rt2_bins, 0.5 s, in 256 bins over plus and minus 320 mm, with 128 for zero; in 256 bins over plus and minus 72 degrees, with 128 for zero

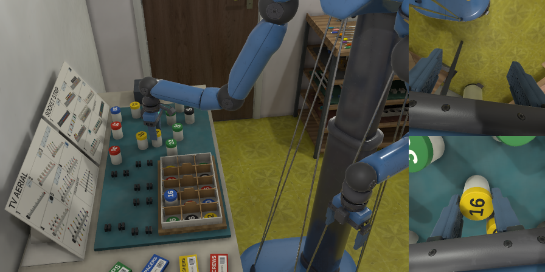R 344 -586 73, 0 0 -100, 75 66 0, 43. L 169 211 117, 0 0 -100, 5 100 0, 94. Base. Camera 885 564 1042, -44 -65 -62, -81 58 -3

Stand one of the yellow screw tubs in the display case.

0 128 128 148 128 128 140 167 128 128 128 128 128 128 0 128 128 128
